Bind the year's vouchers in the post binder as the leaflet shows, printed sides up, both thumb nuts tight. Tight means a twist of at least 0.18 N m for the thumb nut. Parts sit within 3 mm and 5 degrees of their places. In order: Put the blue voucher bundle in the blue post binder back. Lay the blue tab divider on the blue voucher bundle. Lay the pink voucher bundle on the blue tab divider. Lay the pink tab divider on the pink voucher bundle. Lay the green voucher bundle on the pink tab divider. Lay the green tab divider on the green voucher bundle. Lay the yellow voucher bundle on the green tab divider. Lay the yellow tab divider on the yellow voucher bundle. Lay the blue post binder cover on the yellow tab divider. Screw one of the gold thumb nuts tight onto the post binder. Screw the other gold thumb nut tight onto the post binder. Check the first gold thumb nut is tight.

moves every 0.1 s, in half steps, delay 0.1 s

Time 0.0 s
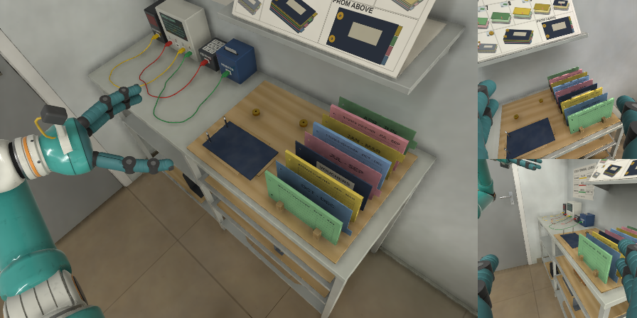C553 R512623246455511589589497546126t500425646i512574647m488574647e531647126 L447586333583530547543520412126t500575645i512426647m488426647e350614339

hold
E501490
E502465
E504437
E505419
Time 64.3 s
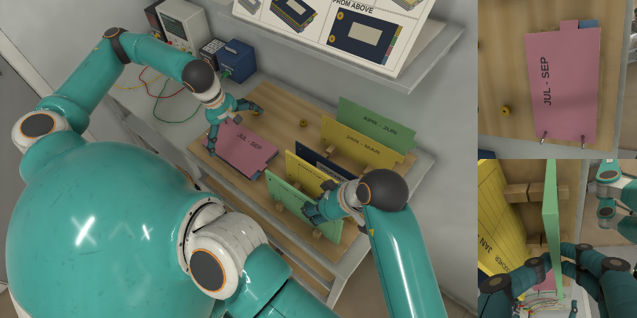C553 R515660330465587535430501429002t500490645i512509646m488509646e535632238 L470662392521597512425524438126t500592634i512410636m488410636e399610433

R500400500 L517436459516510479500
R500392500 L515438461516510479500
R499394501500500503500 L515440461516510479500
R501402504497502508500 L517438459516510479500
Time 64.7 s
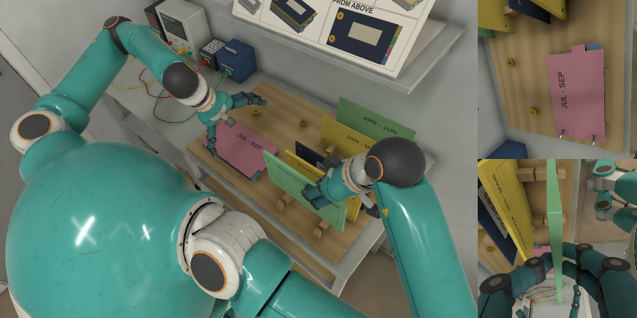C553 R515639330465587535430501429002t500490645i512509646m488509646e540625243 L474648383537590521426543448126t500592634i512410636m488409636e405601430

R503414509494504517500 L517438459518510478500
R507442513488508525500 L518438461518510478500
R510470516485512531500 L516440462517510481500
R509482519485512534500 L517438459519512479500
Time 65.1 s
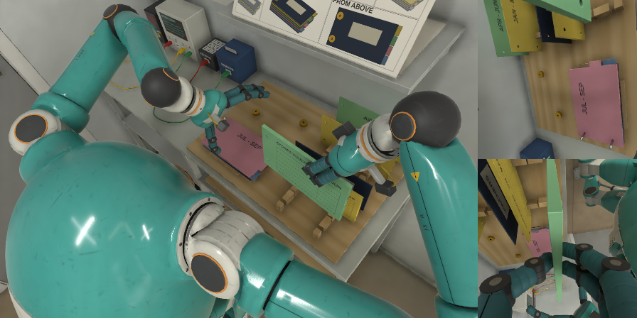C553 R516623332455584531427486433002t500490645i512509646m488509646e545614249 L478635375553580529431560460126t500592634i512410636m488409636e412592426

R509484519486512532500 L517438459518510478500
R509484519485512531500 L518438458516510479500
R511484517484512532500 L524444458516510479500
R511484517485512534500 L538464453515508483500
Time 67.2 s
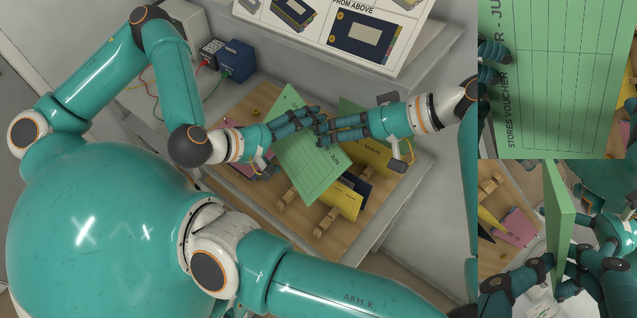C553 R520614341420554526440430460001t500491644i512509647m488509647e548603256 L507625348575556536446583483126t500580642i512421643m488421643e440581397

Lt500493502i500499500m500498500
Lt500498501i500504503m500503502
Lt500486504i500515505m500513504
Lt500472506i500528507m500527507
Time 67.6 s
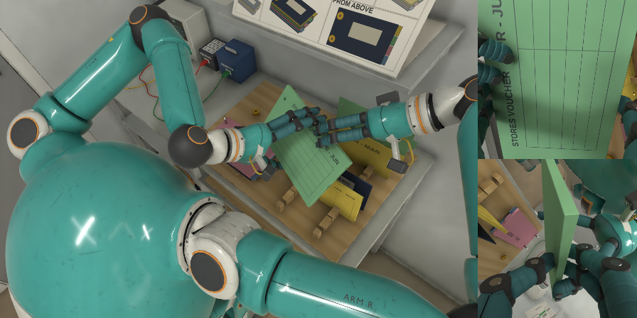C553 R520614341420554526440430460001t500491644i512509647m488509647e548603256 L507625348575555536447583484126t500572646i512423645m488424645e440581397

Lt500469505i500529506m500527506
Lt500467505i500531505m500529505
Lt500470505i500528505m500526505
Lt500472505i500526505m500524505
Lt500474505i500524505m500522505
Rt500522488i500480490m500481489 Lt500477505i500522504m500519504
Rt500508497i500493497m500493497 Lt500478505i500521504
R501498499t500499500i500501500m500501500 Lt500479505i500520505m500518505
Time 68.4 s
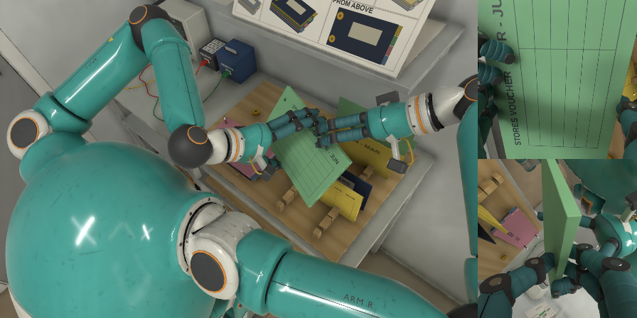C553 R520614341420554526440430460002t500491644i512509647m488509647e548603256 L507625348575555537447583483125t500570647i512428646m488428646e440581397

Rt500498500i500502500m500502500 Lt500480505i500519505m500517505
Rt500497500i500503500m500503500 Lt500482505i500518505m500516505
Rt500497499i500503499m500504499 Lm500515504
Rt500493500i500507500m500507500 Li500517504
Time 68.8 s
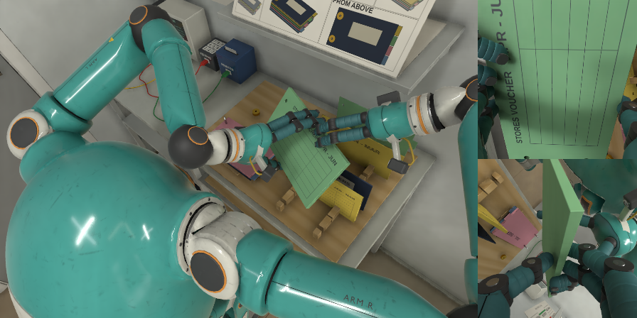C553 R520614341420554526440430460008t500487645i512513647m488512647e548603256 L507626348575556536446583483126t500572646i512429646m488429647e440581397

Ri500505500 Lt500480505i500516504
Rt500496501
Rm500501500
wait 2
R504498499
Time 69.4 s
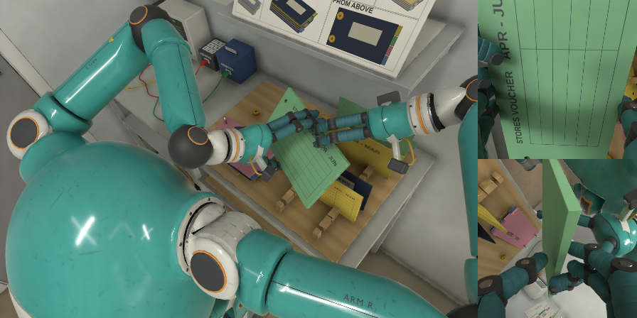C553 R520614341420554526440430460020t500481645i512518647m488518647e548603256 L507626348575556536446583484126t500573646i512429646m488430647e440581397

R520490495
R537480490502498496500 L499500501499498501500
R553486486506494486500 L488506514497496506500
R561498486512490475500e500486506 L477512531491494511500
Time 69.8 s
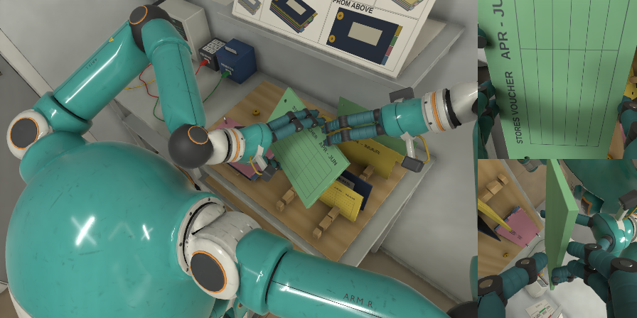C553 R525611339421555526439432459020t500481645i512518647m488518647e548603257 L507626348574556537446582483126t500573646i512429646m488430647e440581397

R555510489515488469500e501488507 L463518549487492518500
R545518493515488466500e501496504 L452526562484488524500t500479505m500513503
R540522495515488466500e500500500 L449528568482488525500
R541526494516488468500 L449528571481488526500
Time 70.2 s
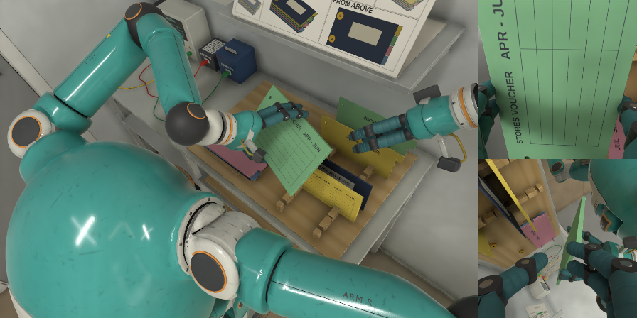C553 R537614337433569526430452447020t500481645i512518647m488518647e549601258 L498631359562570535436572471126t500572646i512429646m488430647e434584406

R541524494516488468500 L449526568481486526500
R541522494515488469500 L450528567481486526500
R541524494514488468500 L450530570481486526500
R541526497515488466500 L450528570481488526500
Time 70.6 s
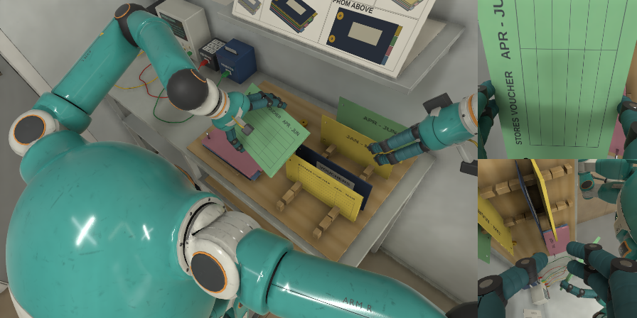C553 R547620336448580530427476436020t500481645i512518647m488518647e548603257 L487637374544585529428553455126t500572646i512429646m488429647e422590419

R549528511515488469500 L449530571482488528500
R560528528513490473500 L450536567484486526500
R564526552508494482500 L455550563482486525500
R566524572 L459564556482488525500
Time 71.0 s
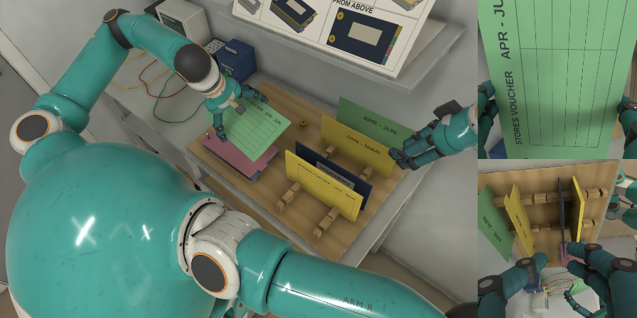C553 R558626340462586535430498429020t500481645i512518647m488518647e549604257 L476645389524595520424531443126t500572646i512429646m488429647e409596428

R564522582 L465576544485490522500
R567522582 L472586535488490520500
R567520582 L478590526488492517500
R567524585 L481588521490492515500
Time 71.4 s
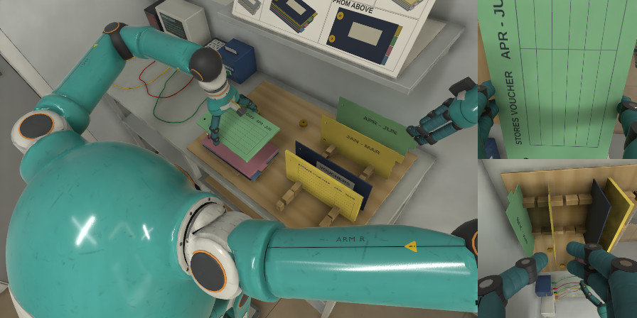C553 R573631356463586534431499428020t500481645i512518647m488518647e549585273 L468663397507599511426512434126t500572646i512429646m488429647e402606432

R553538588502502496500 L485570517491494511500
R532554583 L491546511494496508500
R501572568 L496522504
R479584550e506530533
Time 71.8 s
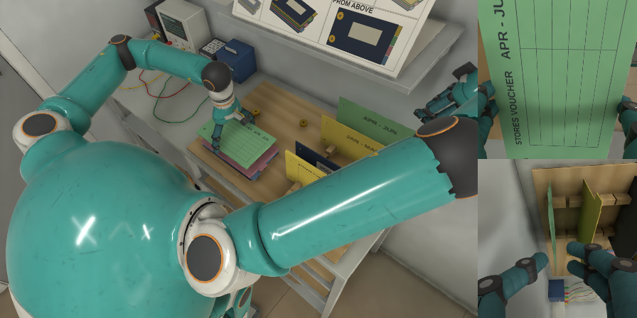C553 R582640374464587534430500428020t500481645i512518647m488518647e547580302 L465676401498600505428502431126t500572646i512429646m488429647e400615433

R474570533
R480546519
R488522511501500501500
hold
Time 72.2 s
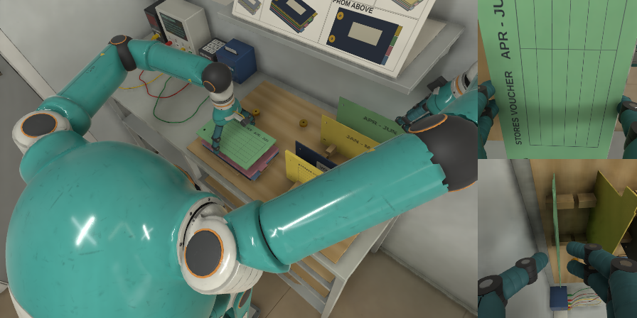C553 R577653380464587535430500429020t500481645i512518647m488518647e548584307 L465676400498600505428502431126t500572646i512429646m488429647e400615433

R500500500
hold
R499502501t500504500i500495500m500495500
R490514510t500505500 L504500502
R480526519499500499500t500503500i500498500m500498500 L507504502499500499500
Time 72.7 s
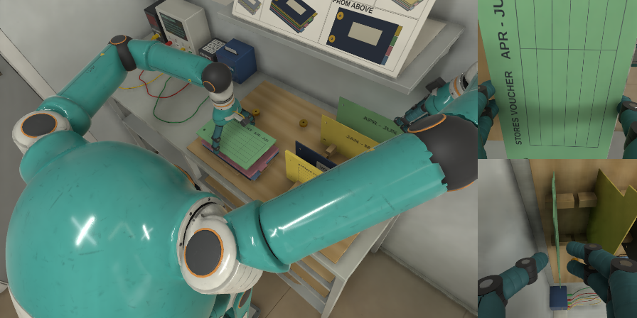C553 R577653381464586535430500428019t500482645i512517647m488517647e548585308 L465676400498600505428503431126t500572646i512429646m488429647e400615433

R480530519t500505498i500495498m500496498 L506508500
R486528514t500501500i500498500m500499500 L501510501
R491524511t500505499i500495499m500496499 L500512500
R493520510t500508497i500494498m500493498 L500512500
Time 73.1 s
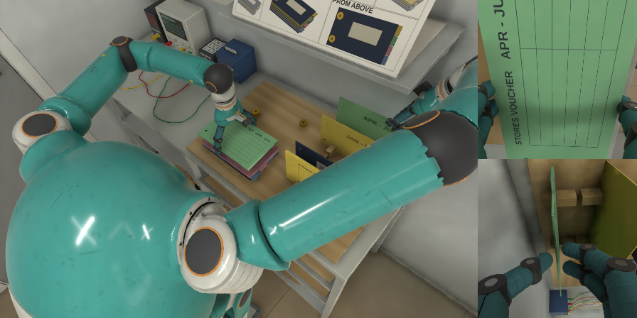C553 R573659384464587534430500428009t500487645i512512646m488513646e548586310 L466678401499600505428503431126t500572646i512429646m488429647e400616432

R496514507t500499500i500501500m500500501 L500516500
R496510504m500502501 L500520500
Rt500495502 L500524500
L500522500t500479505i500517504m500512503
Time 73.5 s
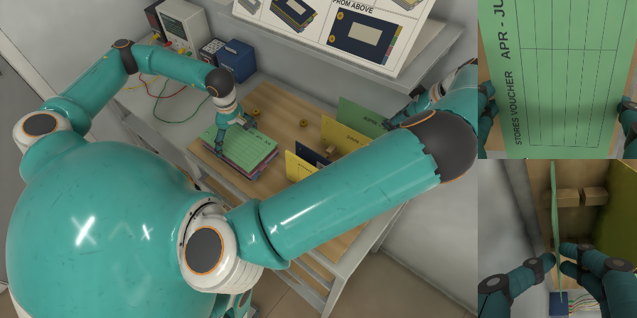C553 R572663386464587535430500428005t500488644i512511646m488511646e547587312 L466682401499600505428502431126t500572646i512429646m488429647e400619432

L500514500
L500504500
hold
hold
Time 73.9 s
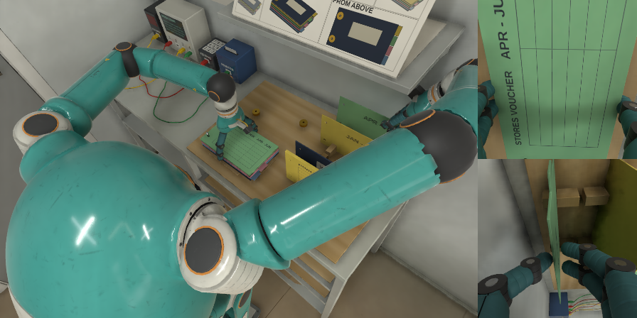C553 R572663386464587535430500428009t500486645i512512646m488512647e547587312 L466685401499600505428502431126t500572646i512428646m488429647e400620432

R500502500t500504500i500496500m500495500 L500500500t500489503i500509503m500506502
R500502500501502499500 L500502500t500501500i500500501m500500501
Rt500505500i500495500m500495500 Lt500502500i500499500m500499500
Rt500505500i500495500m500495500 L500496500t500503499i500498500m500498500
Ri500495500 L500484500t500503499i500497499m500497499
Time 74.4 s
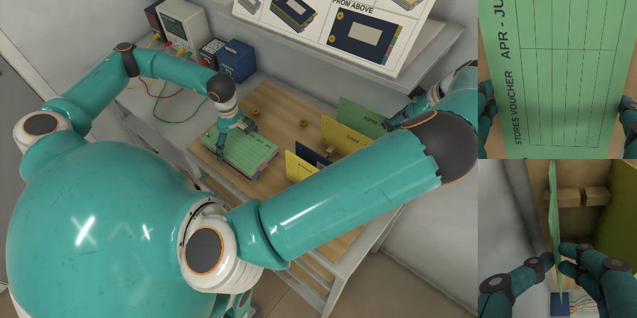C553 R572663386465587536429501429002t500490645i512509646m488508647e548587311 L466685401499600505428502431126t500574646i512426646m488427647e400621432

Rt500505497i500496498m500495497 L501472499t500507496i500492496m500492496
Rt500517490i500488493m500486492 L502458496501500499500t500516490i500485491m500485491
Rt500527482i500480488m500478487 L503448492503502497500t500515490i500486490m500485490
Rt500529481i500478488m500477487 L506442486506504492500i500490493
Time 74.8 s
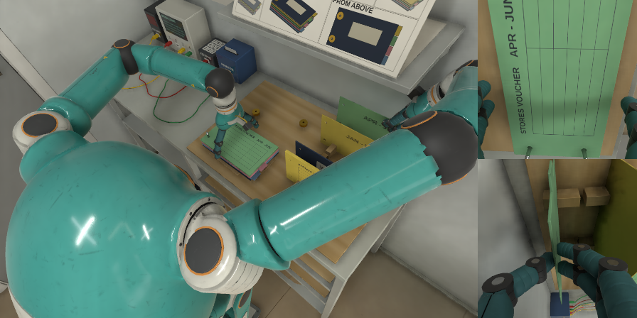C553 R572663386465587535429501429000t500492645i512506646m488506646e548587311 L466680400500600505428503431126t500582642i512419643m488420643e400618432

L508444482507506490500
Rm500477487 L509448475507506487500
R501496499t500527482 L512452472510508485500
R507480493 L512456472512508483500
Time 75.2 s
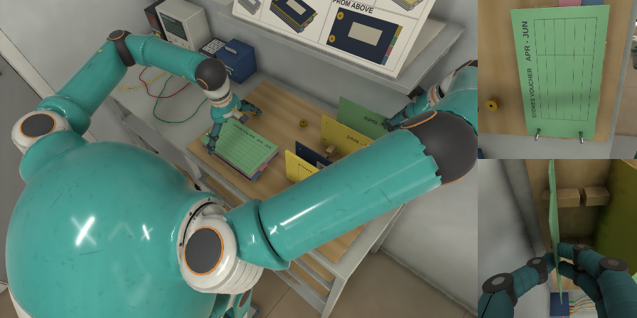C553 R572663386465587535430500429000t500493644i512506645m488506646e548587311 L468668396507599510426512434126t500592635i512409636m488409636e401611432

R517458483 L513456471512508483500
R528434474 L511458471510508485500
R536416466 L512456472510508485500
R538408461 L512456472510508485500
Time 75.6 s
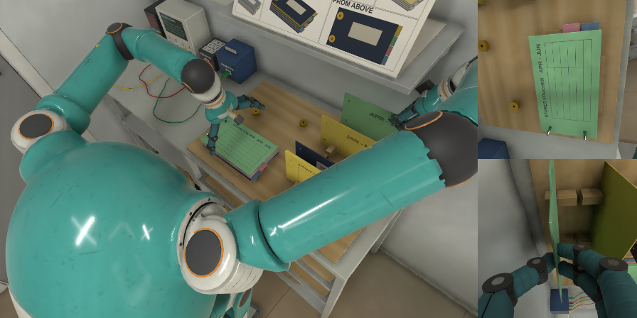C553 R575655383465587535430501429000t500493644i512506645m488506646e548584308 L471658390520596517424527441126t500592634i512409636m488409636e404605431

R538406461 L513456471510508485500
R535406458 L513458471512508483500
R525412457 L512458472512508483500
R497436445 L511458473510508485500
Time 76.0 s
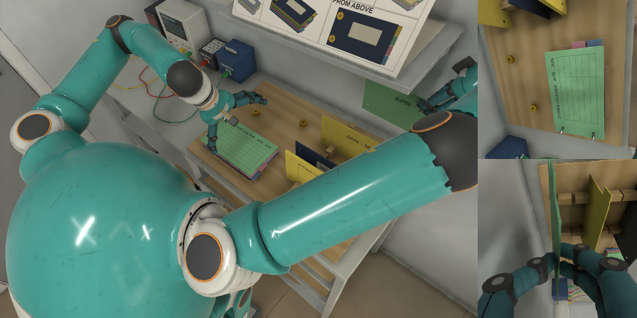C553 R584635374465587536429501429000t500493644i512506646m488506646e547580305 L474648384533592523425540448126t500592634i512409636m488409636e408599429

R466464436500500503500 L511462473510506488500
R444480426 L512460472510506485500
R433488423 L513458471510508485500
R424492423499498501500 L512458472510508485500
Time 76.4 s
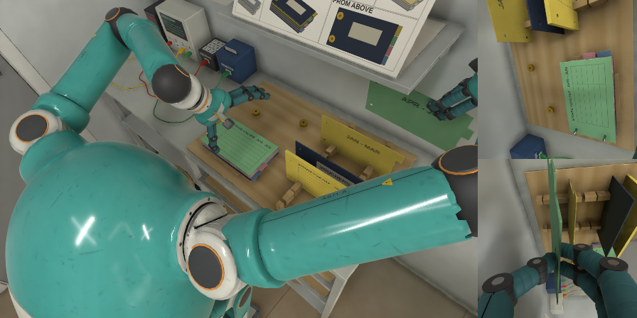C553 R578625361465587536429500429000t500493644i512506646m488506646e547577286 L477639379544585528428553455126t500592634i512409636m488409636e412594426

R423494425e518622397 L512458472512508483500
R424492426498500504500e507616424 L512458472512508483500
R425490425497502506500 L513458473510508485500
R428486447493506515500 L512458472510508485500
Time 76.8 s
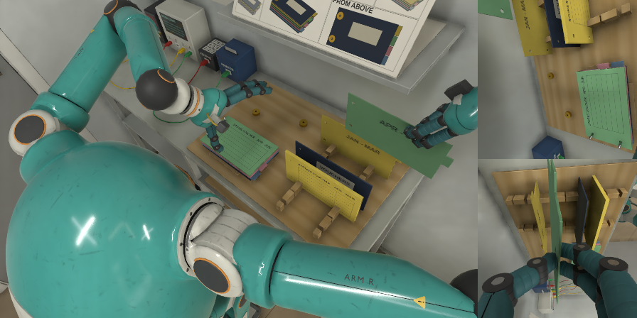C553 R562623345465587536429500429000t500493644i512506646m488506646e550600262 L480630373556576532432565464126t500592634i512409636m488409636e416587422

R434486477487510527500 L512458472512508483500
R436486497482512531500 L516460471512508483500
R440486504482512531500 L522464468510508485500
R443486504484514532500 L529476464510506488500
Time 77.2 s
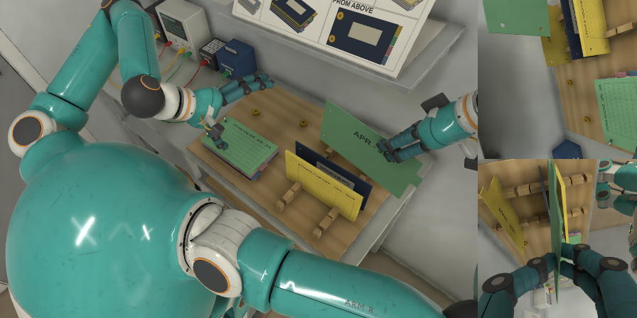C553 R547620338454583532426484435000t500493644i512506646m488506646e550607258 L483621367567566534439575474126t500592634i512409636m488409636e420581417

R445488503485514534500 L539490463507504490500
R443488504484514532500t500526483i500478487 L545504463504504493500
R445488506484514532500 L546516464
R442488506484514532500 L546522467
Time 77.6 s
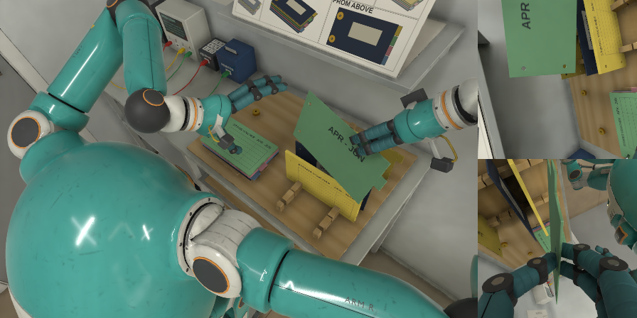C553 R534617338439574528426459446000t500493644i512506646m488506646e549606258 L491618359573559535444580481126t500592634i512409636m488409636e427578410

R443488504485514531500 L545522469
R453490503487512527500 L546524467
R469492502491508520500 L545524469
R484496501 L537520473
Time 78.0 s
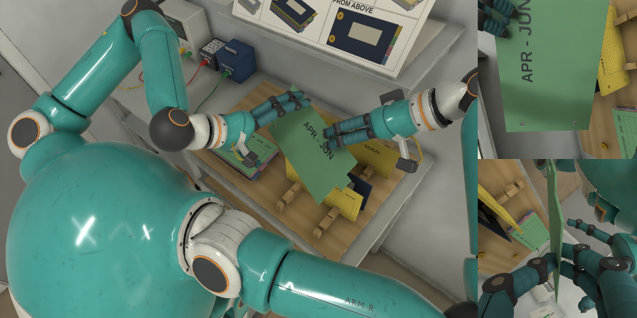C553 R522615340427563526432438460000t500493644i512506646m488506646e549607257 L501623351573559535444581481126t500592634i512409636m488409635e436580402

R494498500498502504500 L526512481
L513508490
R500500500
L500500500
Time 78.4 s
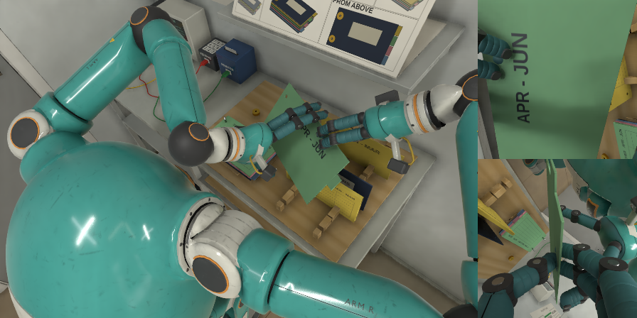C553 R520614340424560526435434463000t500493644i512506646m488506646e549607257 L507626347573559535444581481126t500592634i512409636m488409636e440582397

hold
Lt500497502i500502501m500502501
L503502506502502496500t500488508i500510507m500510507
L507504513503504492500t500487509i500512508m500511508
L505504511504504493500t500488508i500511508m500511508
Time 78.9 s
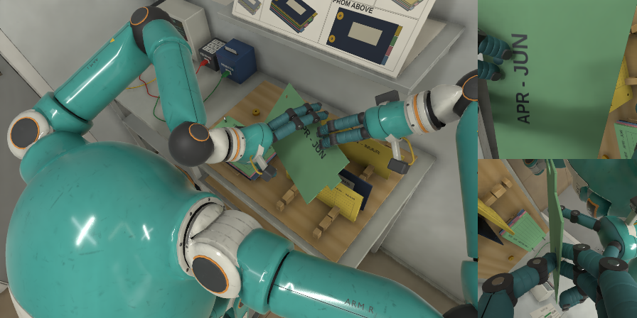C553 R520614340424560527435434462000t500493644i512506646m488506646e549607257 L507626347574558535445581482126t500589637i512412637m488412637e440582397

Lt500489505i500512506m500512506
Lt500496501i500501501m500502501
L500500500t500492503i500507503m500507503
Lt500481505i500516505m500516505
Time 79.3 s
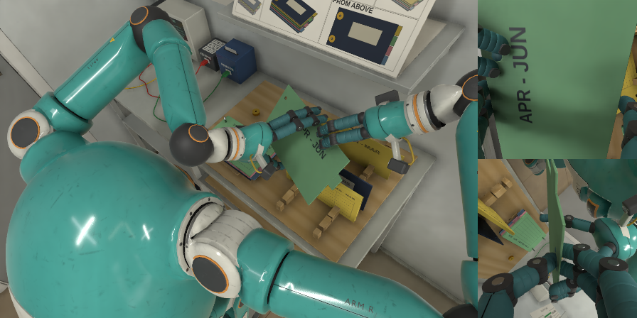C553 R520614340424560526435434462000t500493644i512506645m488506646e549607257 L508626349576555535447584484126t500575645i512423645m488424645e439583399

Lt500467506i500528507m500527507
Lt500469505i500526506m500525506
Lt500468503i500530506m500529506
Lt500475504i500525506m500524506
Lt500480504i500521506m500520506
